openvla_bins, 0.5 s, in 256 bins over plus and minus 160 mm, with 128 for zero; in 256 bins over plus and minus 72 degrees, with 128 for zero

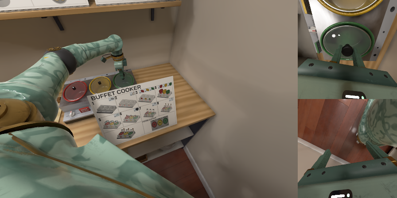R 303 734 565, -13 79 60, -87 -38 32, 110. L -183 -165 733, 0 64 77, -15 -76 64, 32. Base. Head 30 50. Camera 1462, 0 -64 -77

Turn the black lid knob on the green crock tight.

128 128 128 128 128 128 255 128 130 130 128 192 205 0 128 128 128 128 128
